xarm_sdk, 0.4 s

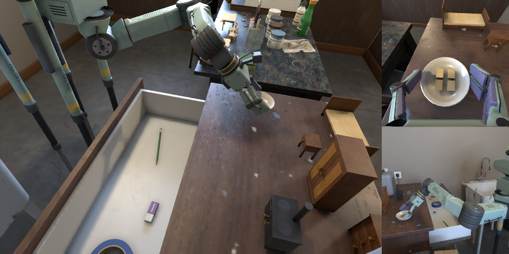R 841 -151 223, 72 10 -68, 14 -99 0, 98. Camera 738 -736 658, -13 68 -72, 97 23 4
arm.set_servo_cartesian([841.3, -150.9, 223.3, -179.9, -47.0, 8.0])
arm.set_gripper_position(698)

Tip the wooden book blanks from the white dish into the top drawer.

arm.set_servo_cartesian([840.2, -151.0, 230.4, -179.9, -47.0, 8.0])
arm.set_gripper_position(606)
